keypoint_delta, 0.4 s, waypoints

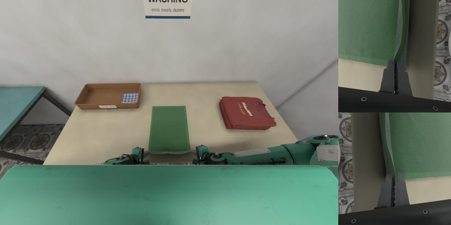R 145 722 205, -43 77 48, -14 -58 80, 3. L -137 723 195, 37 78 51, -9 57 -81, 3. Base. Head 0 55. Camera 1606, 0 82 57, 100 0 0

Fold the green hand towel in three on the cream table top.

R499473564500519448501532446 L498473563502518449501531447 B500500500
